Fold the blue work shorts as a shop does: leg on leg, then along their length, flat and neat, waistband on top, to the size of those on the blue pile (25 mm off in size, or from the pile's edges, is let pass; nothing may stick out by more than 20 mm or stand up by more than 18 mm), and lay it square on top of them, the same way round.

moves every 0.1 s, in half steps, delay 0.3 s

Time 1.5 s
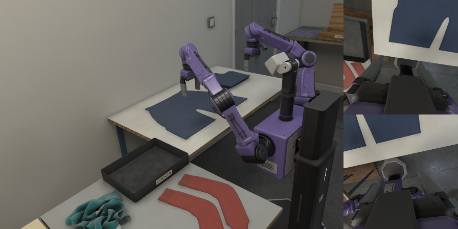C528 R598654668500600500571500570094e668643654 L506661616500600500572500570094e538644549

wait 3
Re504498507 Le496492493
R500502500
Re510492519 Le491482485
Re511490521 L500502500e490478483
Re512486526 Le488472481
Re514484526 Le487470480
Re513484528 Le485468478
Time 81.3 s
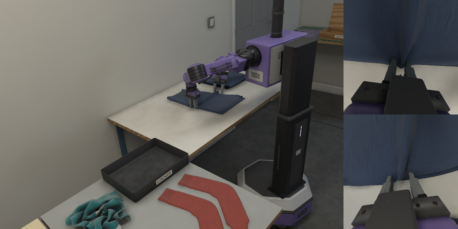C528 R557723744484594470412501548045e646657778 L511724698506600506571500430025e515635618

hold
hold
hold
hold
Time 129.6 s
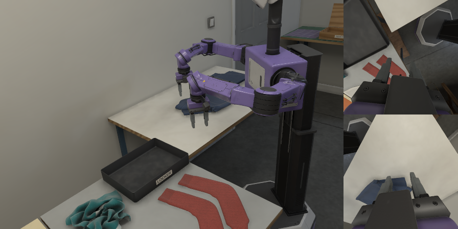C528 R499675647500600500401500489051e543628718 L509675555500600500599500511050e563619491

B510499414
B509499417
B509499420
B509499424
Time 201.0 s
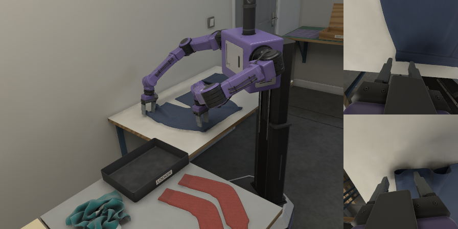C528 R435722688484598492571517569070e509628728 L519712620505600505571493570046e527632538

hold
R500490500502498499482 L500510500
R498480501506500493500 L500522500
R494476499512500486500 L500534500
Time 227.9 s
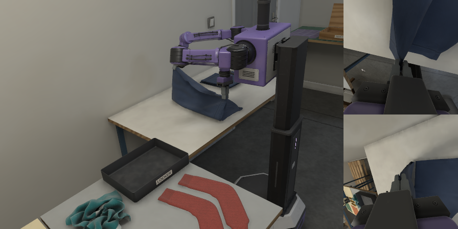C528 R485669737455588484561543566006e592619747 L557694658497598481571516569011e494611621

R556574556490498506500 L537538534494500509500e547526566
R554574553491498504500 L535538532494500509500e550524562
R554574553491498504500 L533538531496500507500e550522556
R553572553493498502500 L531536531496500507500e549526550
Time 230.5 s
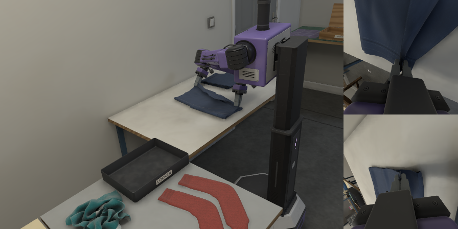C528 R519716772450581469555557560006e617643752 L578718678477593470567537564011e528627655

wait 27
R503504503499500498500 L502504500e500512498
R505510505499498496500 L504508501500500502500e501522494
R507516506500498494500 L505512503501500502500e502530492
R508518508500498492500 L505514503e506530493
R509518506498498491500 L505514503e505524495
R509516506 L506512501502500500500
R507512506499500496500 L504508501
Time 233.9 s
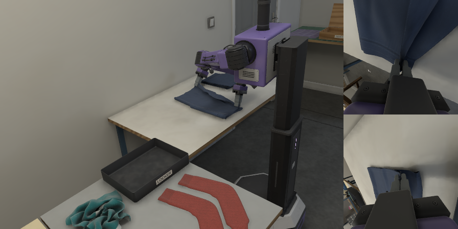C528 R520717773451582469556557560006e615644752 L579719678477593470567538564011e528630655

hold
R501502502500500498500 L502502500
hold
hold
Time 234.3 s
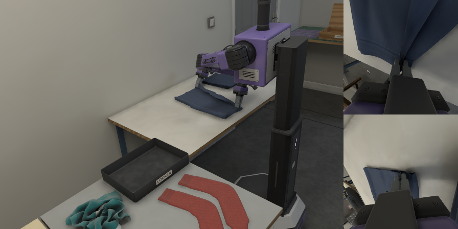C528 R521720774455583467558555560006e612644750 L579721679476593471567537564011e529633654

hold
R502498500503500495526 L502500500502500499523
R503498503507500487500 L501498502506500493500
R505498505514500479500 L503498503514500487500
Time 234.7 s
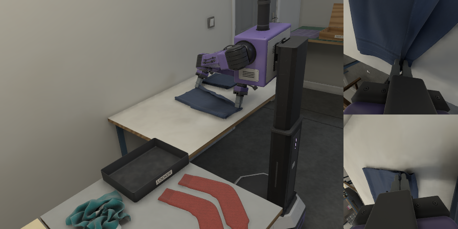C528 R521720774455583468558555560006e612644750 L579721679476593471567537565011e529633654

R505498505520500472500 L503498503520500480500
R505498505523500467500 L505498505525500475500e446508461
R505498505525500467500 L505498505525500475500
R505500505519500474500 L505498505519498482500
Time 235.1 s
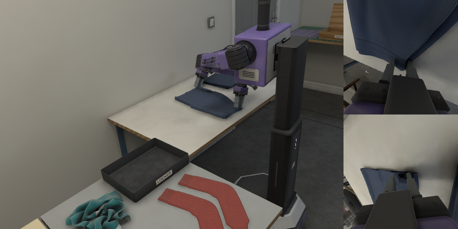C528 R522720774460586470561550562032e611643751 L580721679478594474568534565034e527633653

hold
L504498501505500495500
L502500500
hold
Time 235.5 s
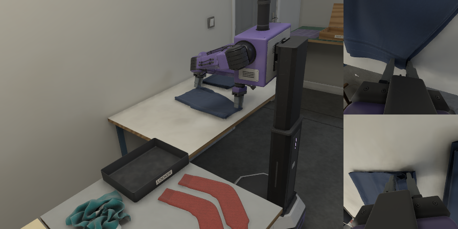C528 R522720775475595481567531567032e606639750 L580721680490599486571517569034e519634648

hold
R501498502507500489518 L501498502510500492516e482510481
R505500505516500477500 L505496505521500483500
R502500507523500469500 L505496505531500477500
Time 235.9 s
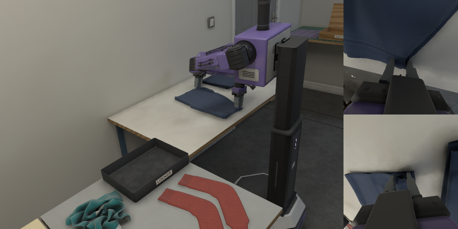C528 R523720776478596483568528568032e605638750 L581721680492599488571514569034e518634647

R500504502528498464500 L503498503534500474500
R498504501530500464500 L507500506534500472500e452526430
R500506502531500467500 L512500511532498471500e460532430
R508502510531500469500 L518500517525500475500
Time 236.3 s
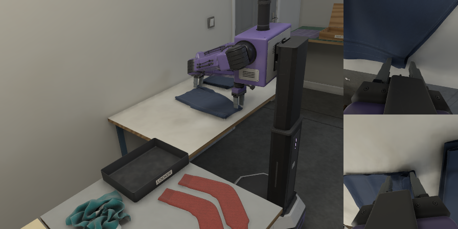C528 R523720776486598489570518569050e602637748 L581720681499600496571503570050e514636642

R514498516531500469500 L521500522517500482500
R523494524531500469500 L525502525511500490500
R528492528528500472500 L527502525
R533492531520500480500 L523502522
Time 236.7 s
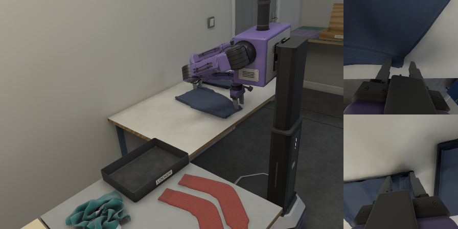C528 R523721777505600505571493570050e591636741 L583720682514598514570481569050e508640632

R531494531 L520502518500500498500
R525498523
hold
hold
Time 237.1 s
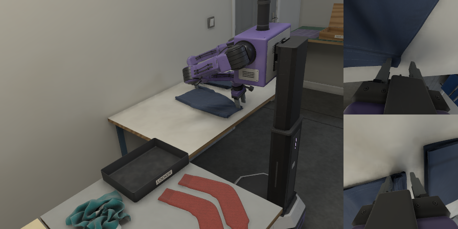C528 R527720780520596520569472567050e586636735 L586720686518597518569475568050e509642633

hold
hold
R500486500495500505500e523498522 L500490500500500502500
R499474498489500510500 L500478500497500503500
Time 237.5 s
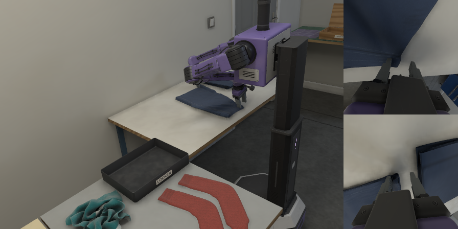C528 R530720783522595521568470567050e588635738 L588720687518597518569474568050e510642634

R499460498485500517500 L500466500
R499456498485500517500 L500464500497500503500e498480510
R499466498488500514500 L500472498497500503500e499488506
hold
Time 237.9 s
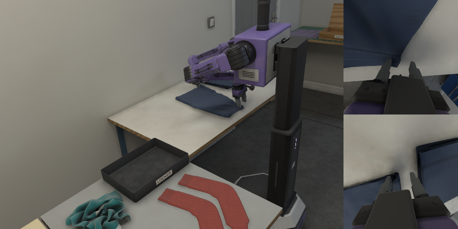C528 R530719783520596519569472567050e590635740 L588719687518597517569475568050e510641635

hold
L498498500
hold
hold
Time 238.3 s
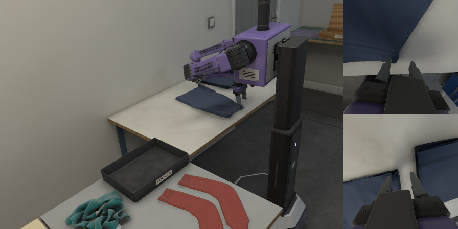C528 R530713783513598513570482569050e597632747 L588715687516597516569477568050e510639636

R500500498500500500493 L497498497500502502504
R499500498498500501500 L493496494500506502500
R497500495498500501493 L488494491499508504500
R497500497498500501493 L486494488499510504500
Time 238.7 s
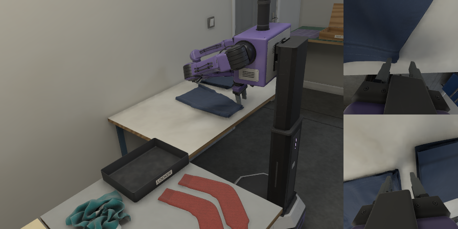C528 R529713783512598512570483569050e597632747 L588714687516597516570478568050e510639636

R497500497498500501493 L485494486499512506500
R497500495497500503493 L485494486499514506500
R497500495497500503493 L483492485499516506500
R497500495497500503493 L483492485499516506500
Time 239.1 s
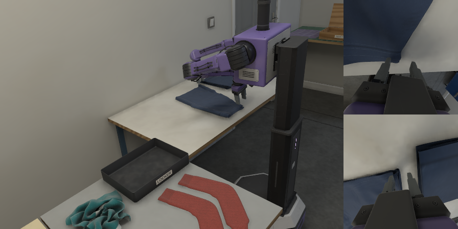C528 R529713782512599511570484569032e597632747 L586714685515598515573479565054e509637636

R497500495497500503493 L482492483497518505500
R497500495497500503493 L480492482499520506500
R497500495497500503493 L480492482499522506500e488488491
R497500495497500503494 L478492480499522506500e488488489
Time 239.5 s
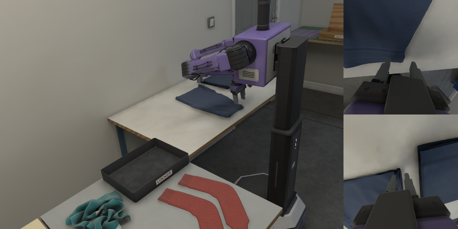C528 R529713782510599510571486569018e597632747 L583712683513598513579482559054e507635635

R495500497497500503496 L478492480498524508500e486488488
R495500497497500503500 L476490479498526508500
R497502497497500503500 L476490479499528506500
R497500495497500503500 L476490479499528506500
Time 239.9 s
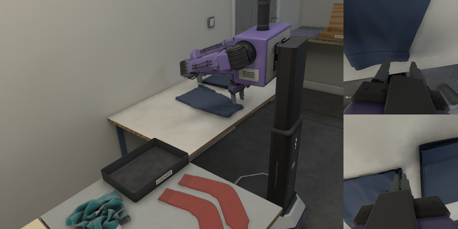C528 R528713781508599508571488570004e598632748 L580711680511599511586485550054e505633634

R499500498497500503500 L476490479499530506500
R499500498497500503500 L476490479500530506500
R500502498495500503500 L474490479500532506500e483486479
R499504498495500503500 L473490477500536506500e483488477
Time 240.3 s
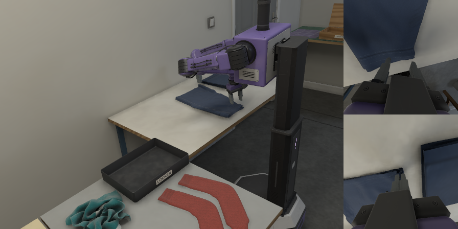C528 R528713780507600507571491570004e598632748 L577710677509599509592488538054e503630632

R499504498495500505500 L471490476499540506500
R499506498 L470490474499544504500
R500508498497500505500 L470490474499546504500
R500510498 L470490474499548504500e481482470
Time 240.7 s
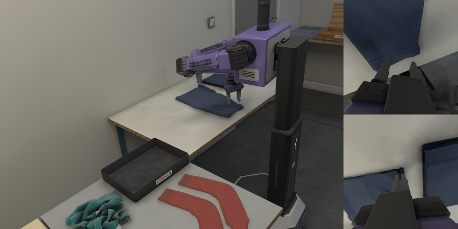C528 R527713780505600504571493570004e599632748 L573708674507599507597491522054e500627629

R500510500497500503500 L470490474500548506500e483486471
R500510500497500503500 L471490476500548506500e485488471
R500512500497500503500 L471492476501546504500
R500512498497500503500 L474494479499544504500
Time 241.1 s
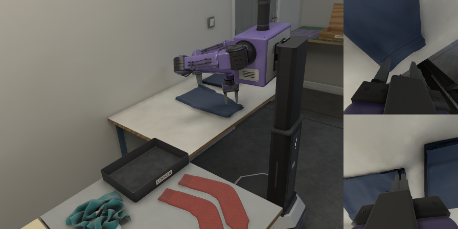C528 R527715780502600502571497570004e600633749 L568706670506600505600494494054e497624625

R500512498 L478496480499540504500
R500510500498500501500 L480496482499536504500
R502510500 L483498485501532504500
R502510500 L485498486501528504500e495496486
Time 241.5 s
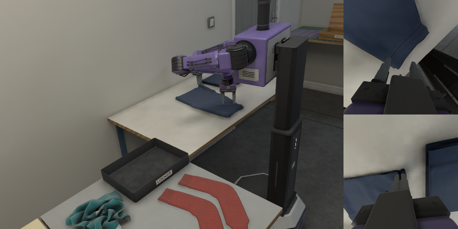C528 R527717780501600501571499570004e600634748 L563705666505600504595497469054e495622620

R502510500 L486500488501526504500e494502484
R502510500 L486500488501524504500e495500486
R501510502 L488500489501522504500
R501510502 L488500489501520504500
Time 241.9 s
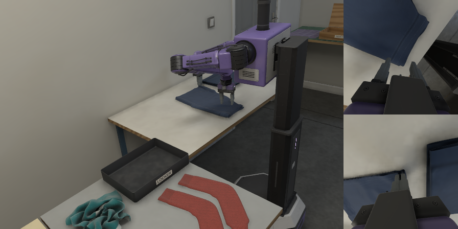C528 R527718780500600500571500570004e599635748 L560705663503600504588499453054e494620618

R503510503 L490500491501518504500
R504510501 L490500491501518502500
R504510501 L489500493501516502500
R503510503 L491500494501516502500
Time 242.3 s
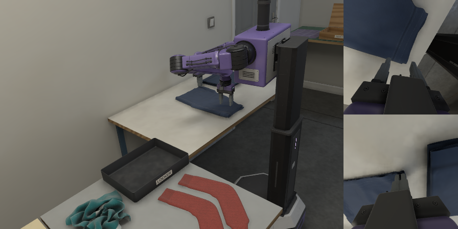C528 R528720780500600500571500570004e599635747 L559705662502600504582501442054e493620616

R503508503 L493500494501514502500
R503508503 L495500495501512502500
R503508503 L495500497501510502500
R503508503 L497500497501508502500
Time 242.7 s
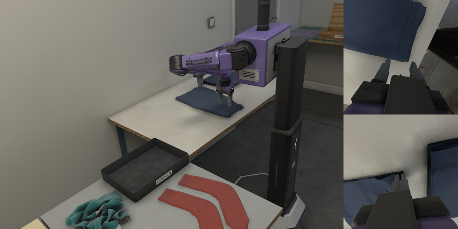C528 R528721780500600500571500570004e599636747 L557705661501600505576503435054e492619614

R503508503 L497500497501506502500
R503508503 L499500498501506502500
R503508503 L498500500
R501506502
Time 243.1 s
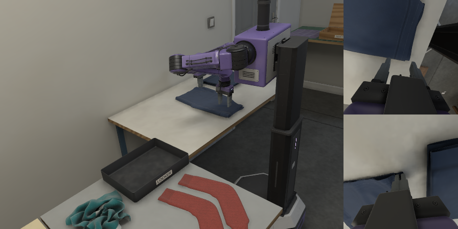C528 R529722781500600500571500570004e599637747 L556705660500600505572504431054e492619613

L498500500500502500500
R502504500 Le500506494
hold
hold
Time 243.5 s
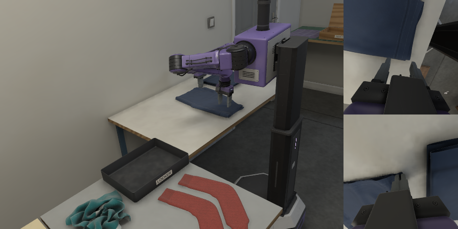C528 R529723781500600500571500570004e599637746 L556705660499600506571505429054e492619613

hold
hold
R505470495500500500540
R510440486500498500540e551472542
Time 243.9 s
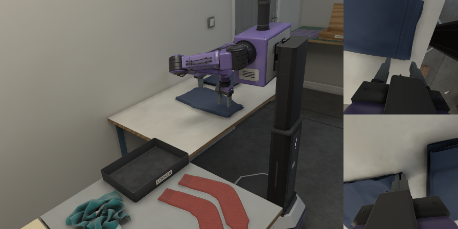C528 R529723781500600500571500570004e599637746 L556705660499600506570505429054e492619612

R521418466502490500540e580460558
R533416442503480503512e592462559 L502498500
R545434423503470503500
R549454415503464503500
R540476434501472502500
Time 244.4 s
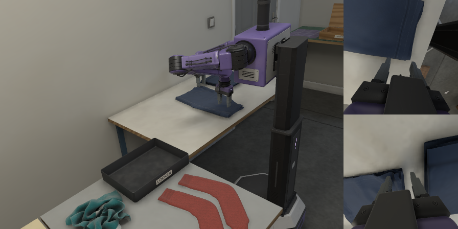C528 R530717779500600500570500571052e604634751 L556705660499600506570505429054e492619612

R523488460502482500500
hold
R501498496
hold
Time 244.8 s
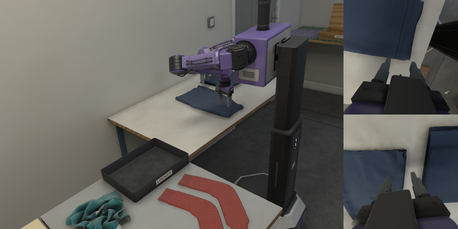C528 R537708768498600502558499582054e618629758 L556705660499600506570505429054e492619612

hold
R510498486500494500500
R520496470500486500500
R530494454500480498500
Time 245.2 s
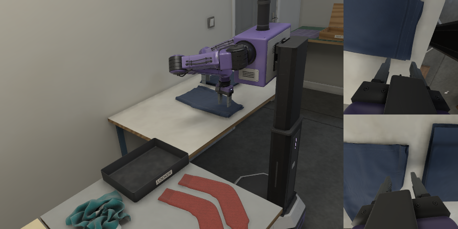C528 R538708766498600503555499583054e620628759 L556705660499600506570505429054e492619612

R537492443500474498500e537500508
R542492434500470498500
R545492429500468498500
R549492424500466498500
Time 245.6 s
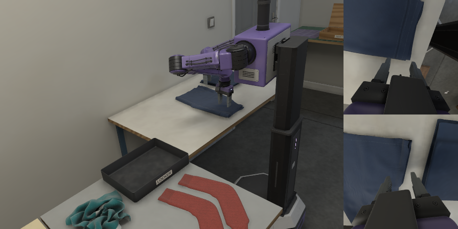C528 R541707761498600503549499587054e622627760 L556705660499600506570505429054e492619613

R551492420500462498500
R553492414500460498500e538500504
R554494411500458498500
R555496407500456498500
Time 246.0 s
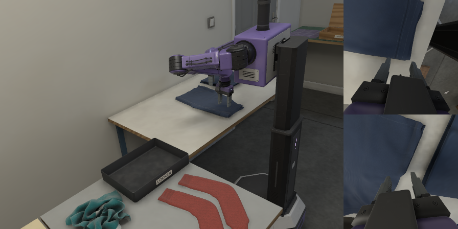C528 R547706752498600503535498593054e628627761 L556705660499600506570505429054e492619612

R555498405498454500500
R556500403499454498500
R554500402498454500500e515510498
R554500402499454498500
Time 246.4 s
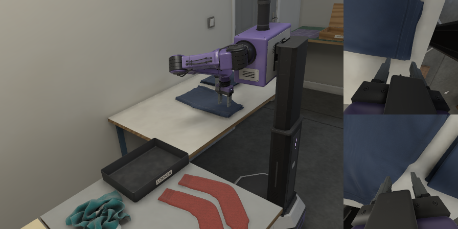C528 R557705736498600503510497599054e633627761 L556705660499600506570505429054e492619612

R554502404498454500500
R552502404498452500500
R549506405498452500500
R546506409498454500500e485522494
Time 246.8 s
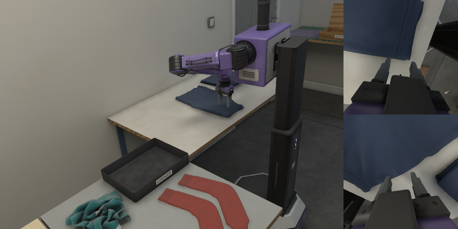C528 R565705721497600502485497599054e636627761 L556705660499600506570505429054e492619612

R545508412498456500500e482526491
R542508416498458500500e480528491
R539510421498460500500e476528490
R535510427498462500500
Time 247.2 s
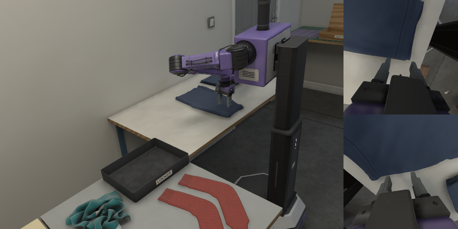C528 R573706706497600501460498592054e635629761 L556705660499600506570505429054e492619613

R534510432496466499500
R530508440498470500500
R526506447498474500500
R518504463498482500500
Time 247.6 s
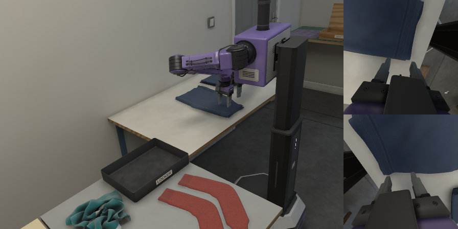C528 R579707694497600499441499581054e631634759 L556705660499600506570505429054e492619613

hold
hold
hold
hold
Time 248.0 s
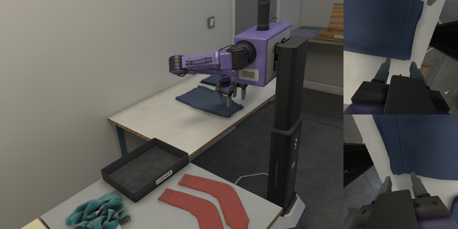C528 R583708686498600498431500573054e627637758 L556705660499600506570505429054e492619613

R500506494503500503500 L507510498501500502500
R502512486507500506500 L514520493503500505500
R503520480510500509500 L521534491
R505526481512500509500e480534482 L523542491503500505500
R504534483 L518552492
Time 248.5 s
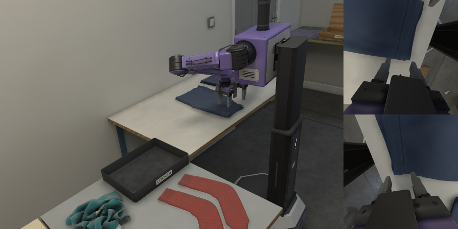C528 R583709685497600498430499572054e627637757 L556705660499600506570505429054e492619613

R505542487505500505500 L512556495
R504544493 L507554496e510540502
R503544495 L502548499e509536498
R502532499 L500534498
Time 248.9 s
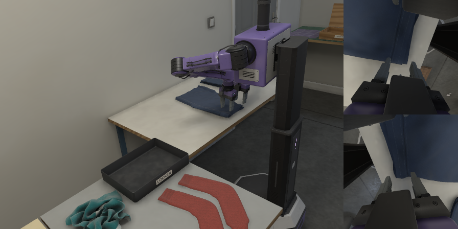C528 R584712683493600503430493571054e623641755 L559711659496600508570508429054e494624617

hold
R500506500
L500502500
hold
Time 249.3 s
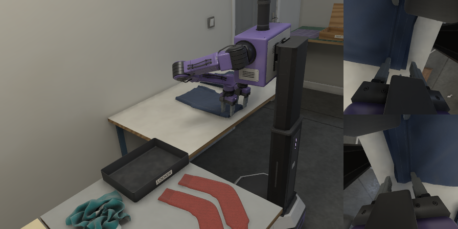C528 R584720682492600504430492571054e623645753 L560719658496600508570508429054e495629617

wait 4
R499498498
hold
hold
R500500500
hold
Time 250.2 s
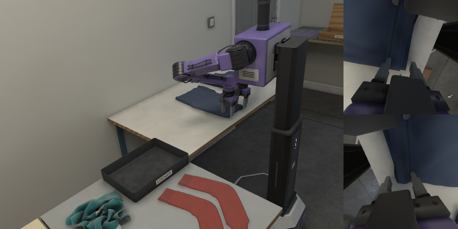C528 R584720681492600504430491571054e623645753 L560720658496600508570508429054e495630617

hold
R500512500 L500512500
R500522500 L500522500
R500528500 L500528500
R500526500 L500524500
L500516500
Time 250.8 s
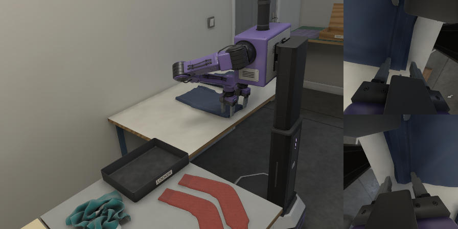C528 R584720681492600504430491571054e623645753 L560720658496600508570508429054e495630617

hold
hold
hold
R497504505504500501487e503508497 L497504505501500502487
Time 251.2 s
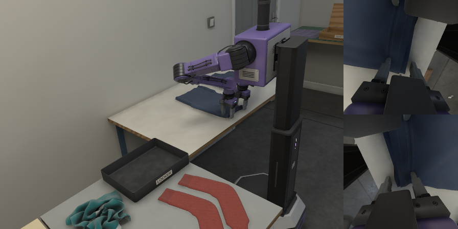C528 R584724681492600504430491571054e623646752 L560724658496600508570509429054e496632617

R492504508505500503500 L492504508505500505500
R494504507505500503500
L495504505
R495504505501500502497 L495506505502500500500
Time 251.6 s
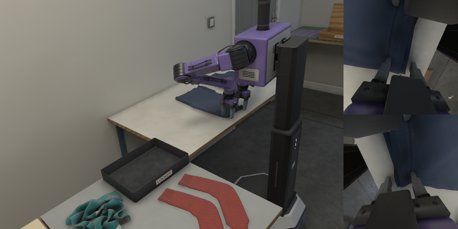C528 R584724682491600505430490571043e623646752 L560724658495600508570509429046e496632617

R497504505500500500490
hold
R500504502500500500509
hold
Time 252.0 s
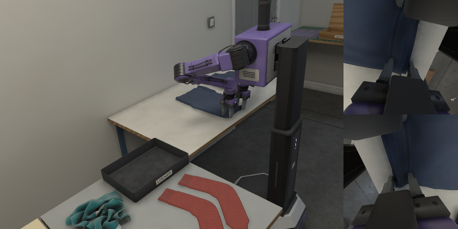C528 R583724682490599507430488571040e623647752 L559724659493599510570512429041e497632618

hold
hold
hold
R497504505501500502490 L492504508505500503490
